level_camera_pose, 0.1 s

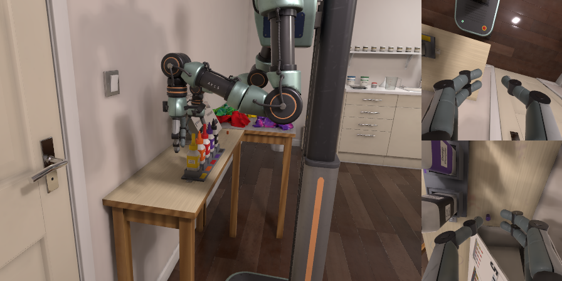R -77 420 1552, -8 100 0, -100 -8 4, 29, tips 0 -24 145, 12 23 146, -12 23 146. L -94 279 889, 0 100 0, -2 0 -100, 34, tips 0 26 145, 12 -25 146, -12 -25 146. Base. Camera 513, 1 28 96, 100 -2 0
R481605638492600500400492504029t500500500i500500500m500500500 L476570472500600500498500400034t500500500i500500500m500500500 B500500500

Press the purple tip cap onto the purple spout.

R483611644492600499401492493030 Lt500501500
